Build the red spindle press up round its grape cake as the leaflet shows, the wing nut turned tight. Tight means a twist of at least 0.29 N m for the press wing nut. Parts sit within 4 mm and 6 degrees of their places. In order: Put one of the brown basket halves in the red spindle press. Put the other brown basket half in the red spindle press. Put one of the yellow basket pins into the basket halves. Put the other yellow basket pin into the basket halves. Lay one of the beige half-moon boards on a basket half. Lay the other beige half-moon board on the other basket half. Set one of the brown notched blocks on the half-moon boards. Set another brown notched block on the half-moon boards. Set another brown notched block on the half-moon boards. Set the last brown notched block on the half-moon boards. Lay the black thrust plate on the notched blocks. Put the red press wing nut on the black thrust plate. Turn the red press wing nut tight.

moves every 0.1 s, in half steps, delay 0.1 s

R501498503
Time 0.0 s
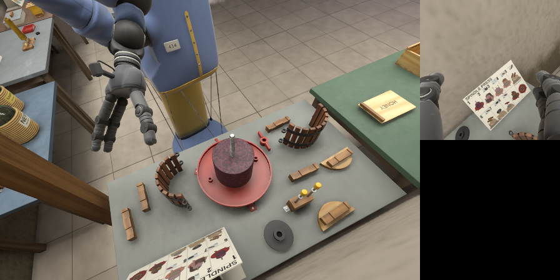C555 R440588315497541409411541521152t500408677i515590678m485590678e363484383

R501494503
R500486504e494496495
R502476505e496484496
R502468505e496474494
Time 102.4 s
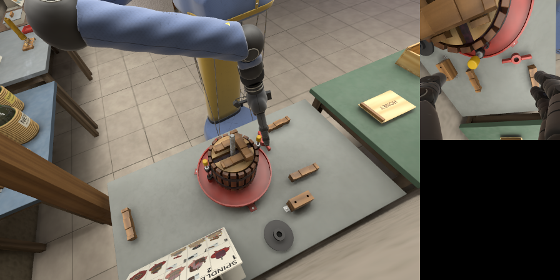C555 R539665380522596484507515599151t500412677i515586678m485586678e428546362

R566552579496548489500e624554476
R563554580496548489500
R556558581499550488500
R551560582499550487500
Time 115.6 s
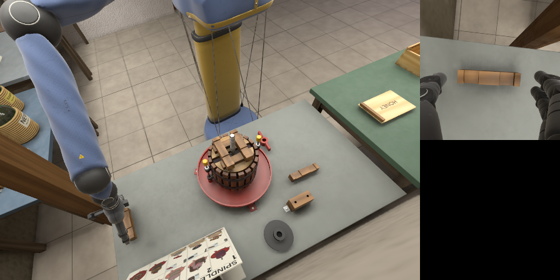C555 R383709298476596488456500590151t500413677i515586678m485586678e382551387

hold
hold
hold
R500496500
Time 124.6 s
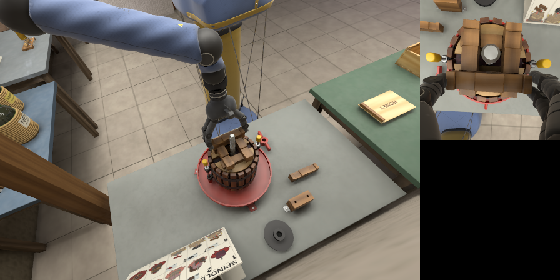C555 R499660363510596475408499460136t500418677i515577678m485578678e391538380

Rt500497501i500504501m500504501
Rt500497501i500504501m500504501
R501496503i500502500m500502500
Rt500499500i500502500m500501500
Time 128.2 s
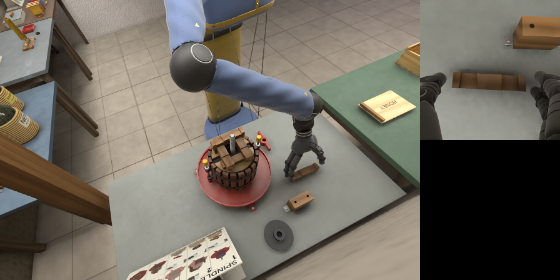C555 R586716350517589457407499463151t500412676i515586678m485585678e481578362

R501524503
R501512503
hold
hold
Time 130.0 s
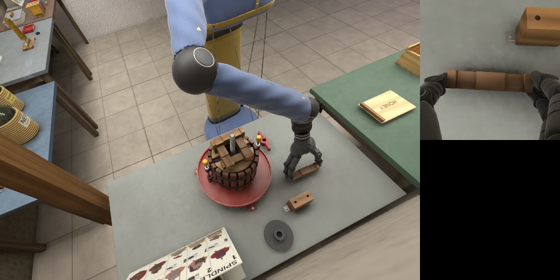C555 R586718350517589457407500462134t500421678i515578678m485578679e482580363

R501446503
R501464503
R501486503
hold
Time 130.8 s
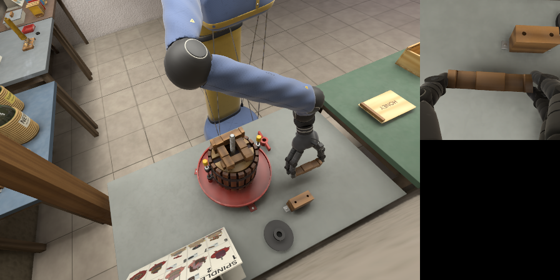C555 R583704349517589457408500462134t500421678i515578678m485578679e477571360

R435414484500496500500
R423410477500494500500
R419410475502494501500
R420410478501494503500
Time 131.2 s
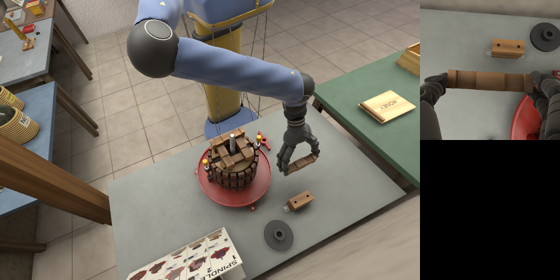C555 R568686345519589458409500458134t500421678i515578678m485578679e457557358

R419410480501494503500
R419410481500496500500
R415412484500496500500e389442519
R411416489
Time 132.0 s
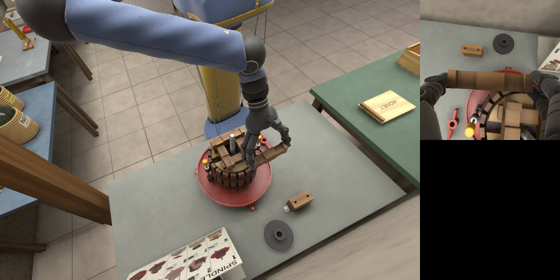C555 R529653340520589459411500455134t500421678i515578678m485578679e411537369

R395464524499506502500e393490553
R405482526499506502500e406498555
R424500523500506500500e423506545
R456524516
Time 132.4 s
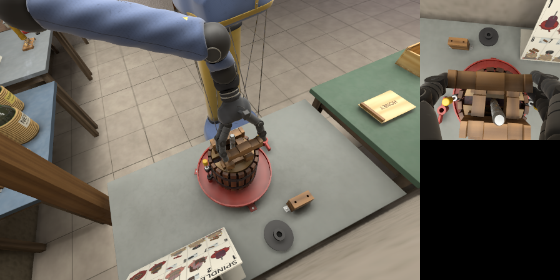C555 R509649345519589458409500459134t500421678i515578678m485578679e391536380

R484534506
R499528502501502503500
R501508503
hold
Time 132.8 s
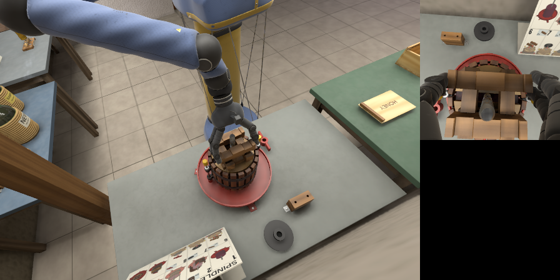C555 R507655345518589458408499460134t500421678i515578678m485578679e390538380

hold
hold
hold
R503498503
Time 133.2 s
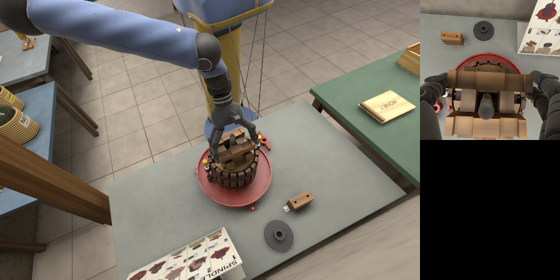C555 R506655346518589458408499460134t500421678i515578678m485578679e390538380

R505498504
hold
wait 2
R501498503
R501502503498498499500
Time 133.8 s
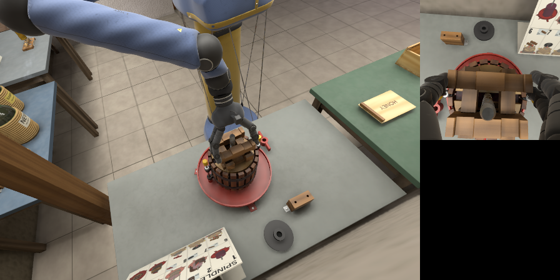C555 R507655346518589458408499460134t500421678i515578678m485578679e390538380

R501506503
R501506503
R501506503
R501506503
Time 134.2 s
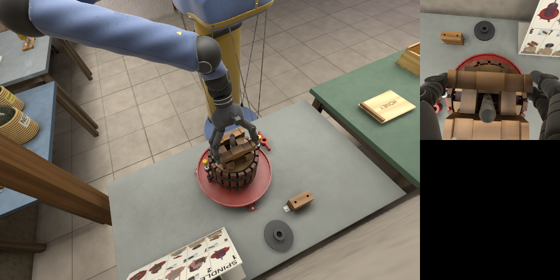C555 R507656345518589458409499459134t500421678i515578678m485578679e390539380

R501506503
R501506503
R500506504
R500506504
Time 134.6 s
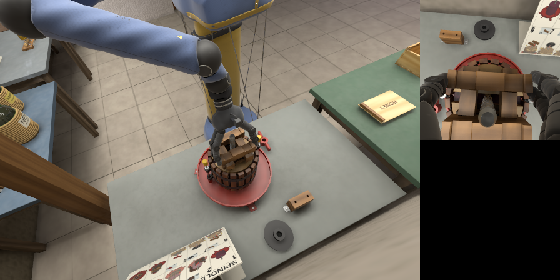C555 R507659345518589458409499459134t500421678i515578678m485578679e390540380

R501504503
hold
hold
R501500503t500511502i500490502m500490502
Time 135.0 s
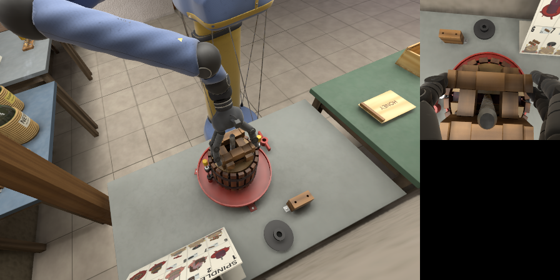C555 R507660345518589458409499459134t500421678i515578678m485578679e390541380

R501502503t500501500i500500501m500500501
R501500503t500499500i500502500m500502500
Rt500498500i500503500m500503500
R501496503t500497501i500503500m500503500
R503494503
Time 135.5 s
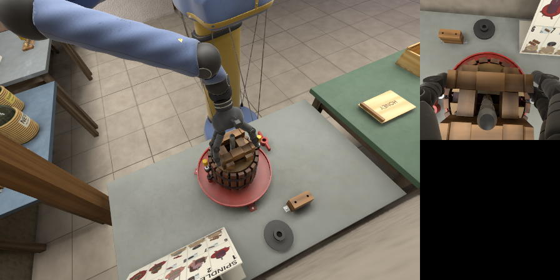C555 R507660345518589458409499459140t500418677i515581678m485581679e390541380

R502488505t500498500m500501500
R500480504t500498499
R501470503i500501500m500501500
R501464503e491486505
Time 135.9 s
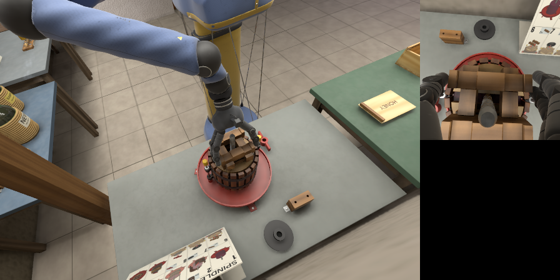C555 R507658346518589458409499459144t500416678i515583678m485583679e390540380

R501460503e491482505
R501462503e491486505
R503474503e494494504
Re497498503
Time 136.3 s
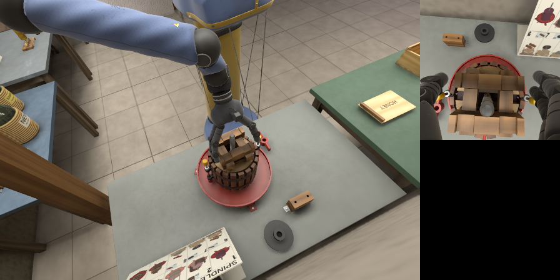C555 R507650346519589457409500459146t500415677i515584678m485584678e389537381

hold
hold
hold
hold
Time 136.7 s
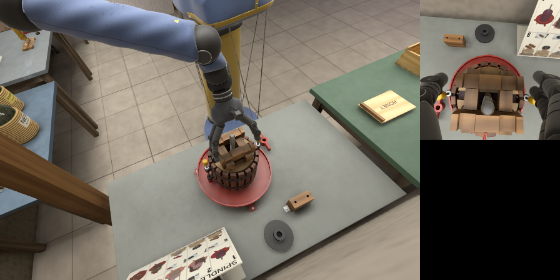C555 R507650346518589458409499459146t500415677i515584678m485584678e389536381

R503474497t500508500i500492500m500493500
R508460486502502501500t500512500i500489500m500489500
R520482459505506502500i500489500m500489500
R534522434509510504500t500507499i500490499m500490499
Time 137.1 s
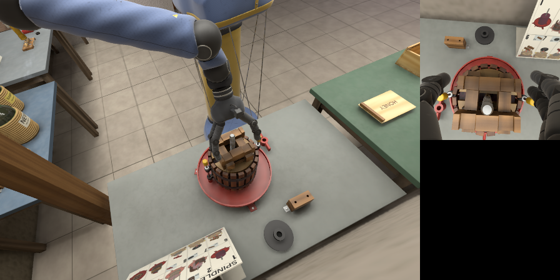C555 R508645343518589458408500460129t500424677i515575679m485576679e392534379

R543548423511514505500t500504499i500489499m500490499e577510453
R544556425513516501500t500504500i500489500m500489500e577514455
R546560431513518499500t500506500i500488500m500488500e579518460
R542564435513518499500t500508500i500487500m500487500
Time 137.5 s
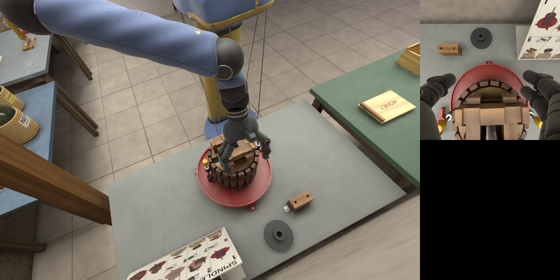C555 R516655328512593464405501469113t500430676i515564678m485565678e405535371

R543564438512518499500t500509500i500488500m500488500
R545564439512520497500t500509500i500488500m500488500
R545568439513520499500t500508500i500488500m500488500
R543570438515520500500t500509500i500488500m500488500
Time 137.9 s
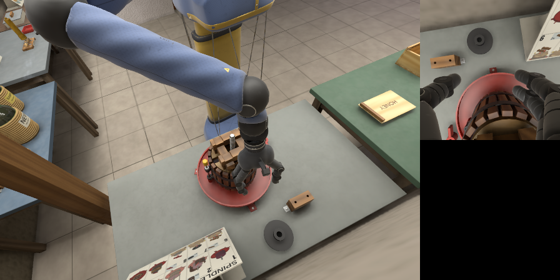C555 R526671313508596474401504484086t500440677i515548678m485549678e427544362

R543570438513520499500t500509500i500495500m500495500
R543570438513520499500t500510500i500496500m500495500
R542570440514518502500t500512500e616552485
R541568442514518504500t500501500i500498500
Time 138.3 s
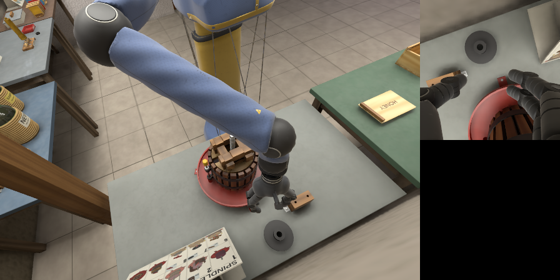C555 R534685300505599484400505498068t500450677i515541678m485541678e443552359

R538564444512518503500t500507499i500492499m500492499
R533562449512516503500t500501500i500499500m500499500
R528556457509514504500t500510499i500495499m500495499
R523556468507510503500t500503500i500503500m500503500
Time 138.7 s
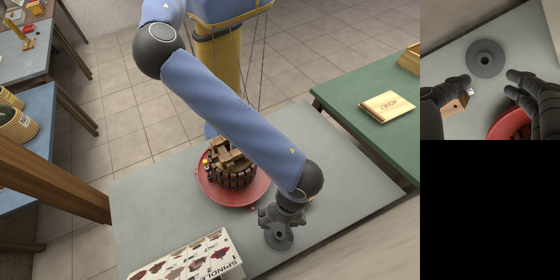C555 R542700288502600495401502511056t500457676i515536678m485535678e469563358

R513550481504506502500
R505542493i500503501
R499526502
R500508504497500501500
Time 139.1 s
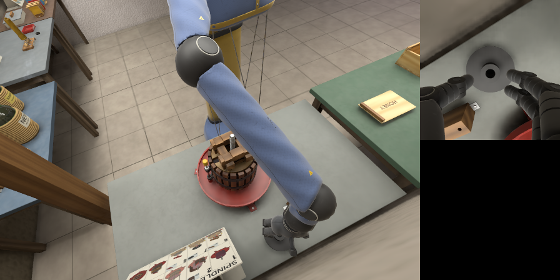C555 R545712283500600500401500516055t500461676i515538678m485538678e487575362

hold
hold
hold
hold
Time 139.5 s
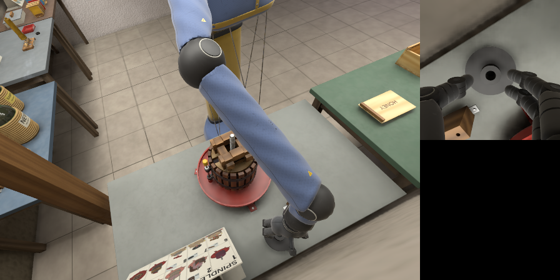C555 R545713283500600499401500516055t500461676i515538678m485538678e488575362

hold
R496496505
hold
R498496504
hold
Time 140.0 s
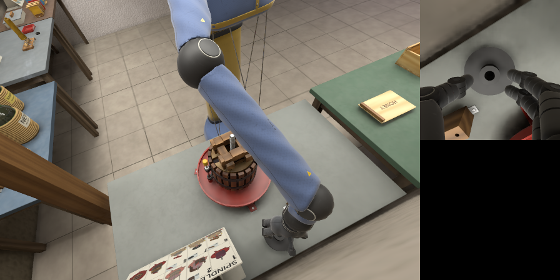C555 R545713283500600499401500516055t500460676i515538678m485538678e487575362

hold
R500516504
R500534504
R501540507
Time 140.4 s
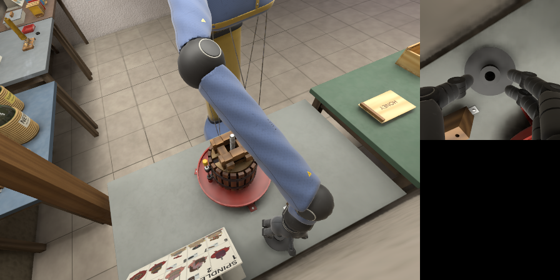C555 R545714283500600499401500516055t500460676i515538678m485538678e488576363

R501530503
R501514503
R498502505
R498498505500502500500
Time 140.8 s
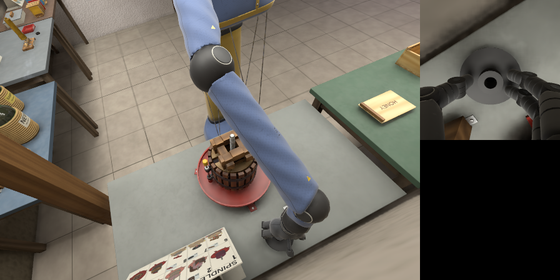C555 R545721283500600499401500516055t500460676i515538678m485538678e493582365

hold
R500498504500500500500i500501500
Rt500504500i500496500m500497500
Rt500511500i500488500m500489500
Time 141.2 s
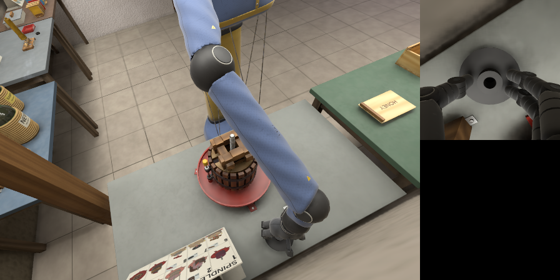C555 R545722283499600500401499517055t500460676i515537678m485538678e494582365

Rt500511500
Rt500511500i500488500m500489500
Rt500502500i500499500m500499500
Rt500509497i500496498m500495498
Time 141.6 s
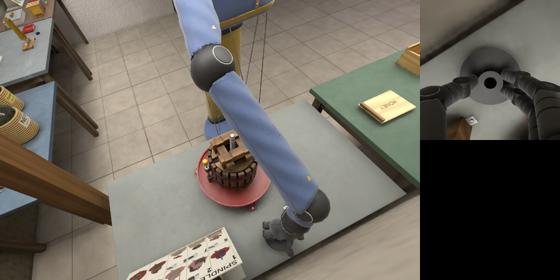C555 R545721283500600499401500517036t500469677i515527678m485528678e493582365

Rt500517494i500490496m500489496
Rt500520493i500487496m500487496
R498496505t500521493i500485496m500485496
R498490505
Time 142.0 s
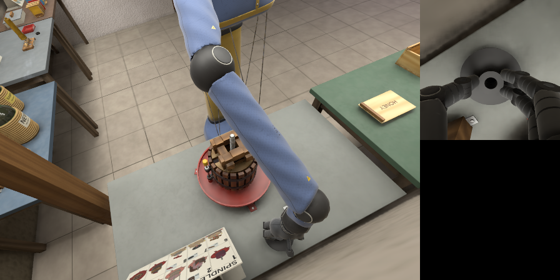C555 R545722283500600499401500517033t500471676i515526677m485527677e493582365

R498484505m500485496
R498474504
R499462502i500485495m500484495
R500454504
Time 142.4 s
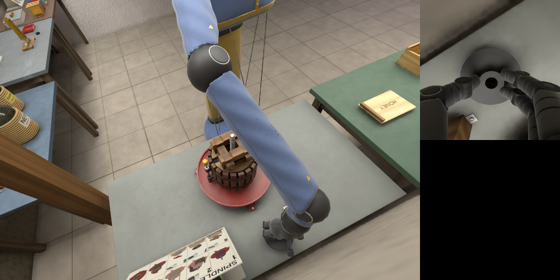C555 R545720283500600500401500517033t500472676i515527678m485528678e492580364

R500448504
R500460504
hold
hold
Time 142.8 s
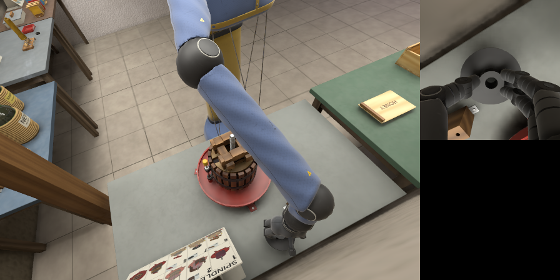C555 R545713283500600499401500517033t500472676i515527678m485528678e487575362

hold
R498462510
R491430520
R478408534
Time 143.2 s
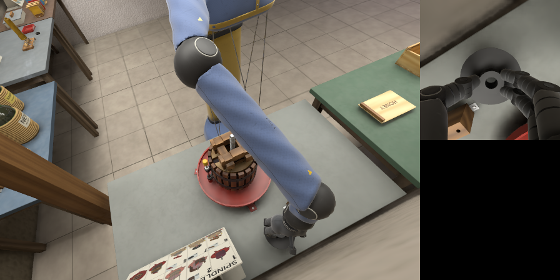C555 R545709284499600499401500517033t500472676i515527678m485528678e485573361

R470408552502500501500
R467406560
R470406559
R470408559
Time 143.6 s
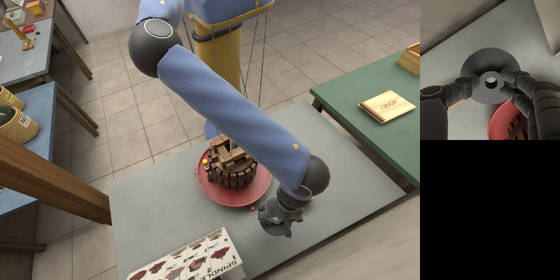C555 R538691294499600499401500517033t500472676i515527678m485528678e465560358

R469408561
R469406561
R467406560
R467406560e445452506
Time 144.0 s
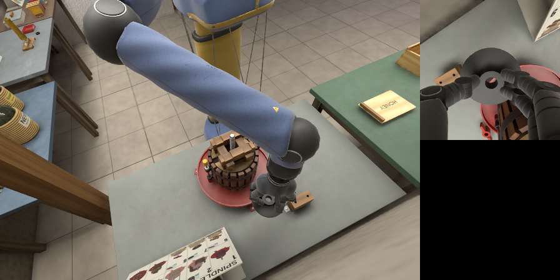C555 R532673306500600498401500517033t500472676i515527678m485528678e446549358

R469406561
R468408562504502502500
R467412564
R467412564
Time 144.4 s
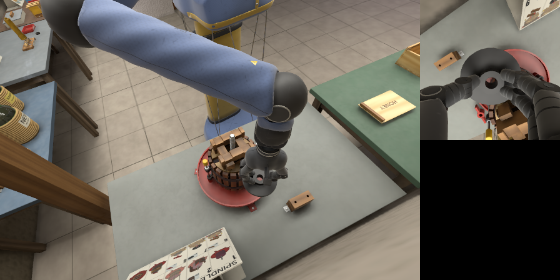C555 R524655319499600499402500518033t500472676i515527678m485528678e432539361

R464414567
R462416571501500503500
R462422575e449472521
R461430579e446474524
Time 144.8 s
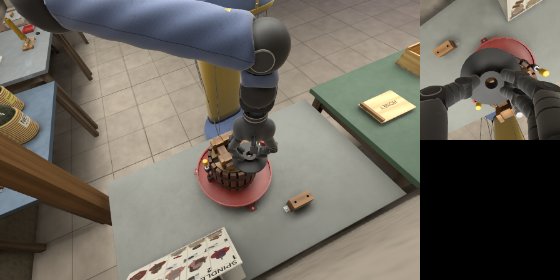C555 R515637335499600498402499518033t500472676i515527678m485528678e416530367

R458438580e447472527
R456460579e448468528
R461482574504498502500e461462524
R474512550e478468514
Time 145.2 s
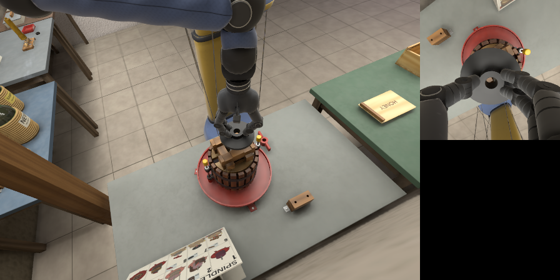C555 R507630349499600498402499518033t500472676i515527678m485528678e407525371

R490530522e498480504
R500524504e510492498
R502504501e504496500
hold
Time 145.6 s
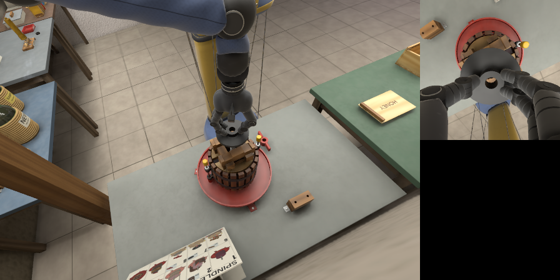C555 R505636353498600500401498517033t500472676i515527678m485528678e405520373

hold
hold
hold
hold
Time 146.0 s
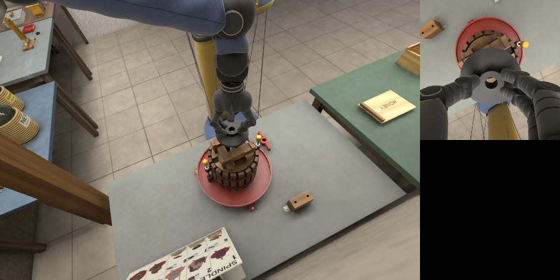C555 R504636353498600500401498517033t500472676i515527678m485528678e405520373

R504492502
hold
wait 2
R500494504
R500498504e504496500
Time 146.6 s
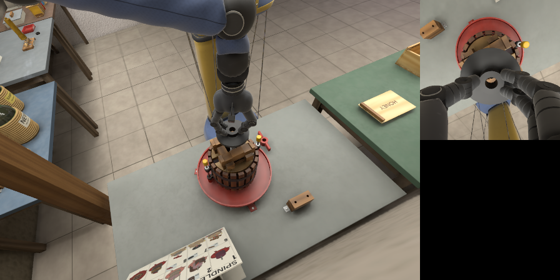C555 R505636353498600500401498517033t500472676i515527678m485528678e405520373

R501502503499502502500e505492498
R501502503e507486499
R503502503e504490500
R503502503e500498500
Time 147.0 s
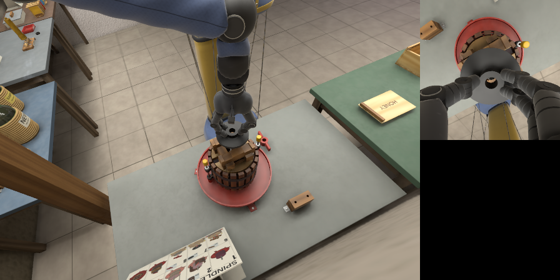C555 R505638353498600500402498518033t500472676i515527678m485528678e407518372

R498504504e500506500
R498502504t500519494m500483494e496508500
R500502504e496508500
R503502503e498506499
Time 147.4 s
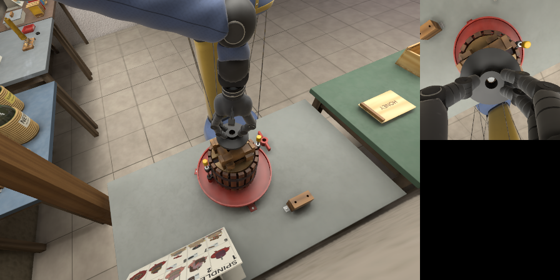C555 R504640353498600499402498518033t500472676i515527678m485528678e407518372

R503504503e498510499
R501502503e500504500
R501502503
R501502503
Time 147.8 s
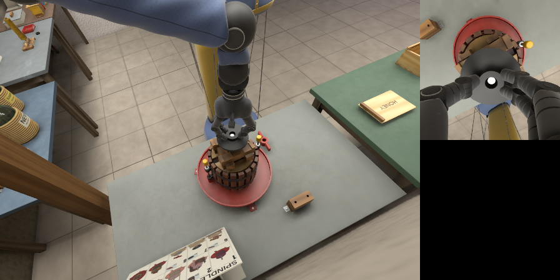C555 R505642353498600500402498518033t500472676i515527678m485528678e408519372

R500504504
R500502504
R500502504
R501504503
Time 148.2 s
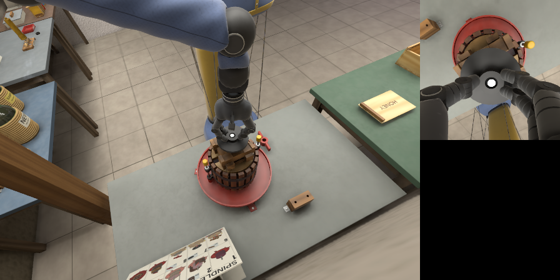C555 R505645353498600499402498518033t500472676i515527678m485528678e408520371

R501504503
R501504503
R500502504
R500502504
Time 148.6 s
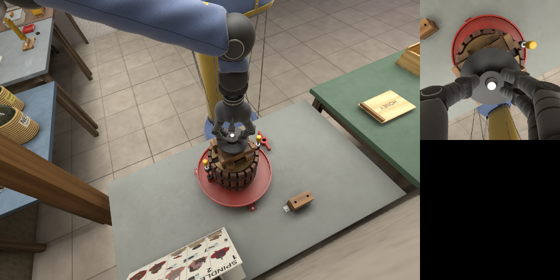C555 R505647353498600499402498518033t500472676i515527678m485528678e409521371

R501502503
R501504503
R501504503
R501502503
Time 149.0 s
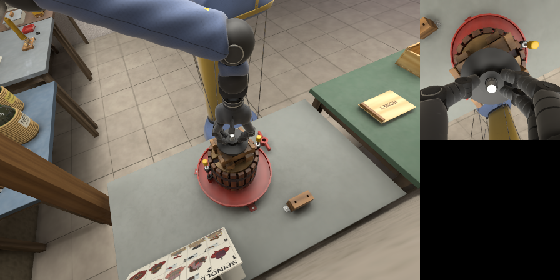C555 R504650353498600500402498518033t500472676i515527678m485528678e409523371

R501500503
hold
hold
R500500504t500510497i500492498m500491498
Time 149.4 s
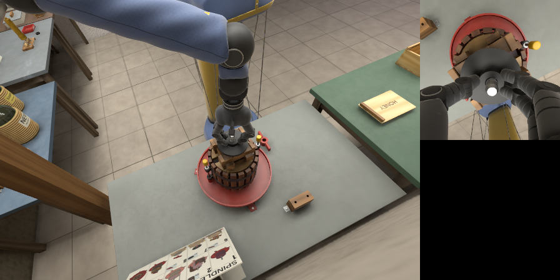C555 R504651353498600499402498518033t500472676i515527678m485528678e409524370

Rt500501500i500499500m500500501
Rt500498500i500501500m500501500
R501498503t500497500i500503500m500503500
Rt500496500i500504500m500504499
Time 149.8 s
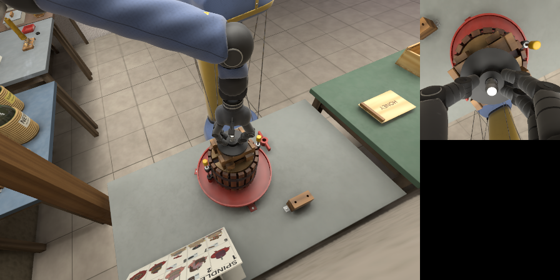C555 R504651353498600499402498518035t500471677i515528678m485529678e409524371

Rt500494500i500506500m500506500
Rt500493500m500504500
Rt500493500m500502500
R502492505t500492500i500504500m500503500
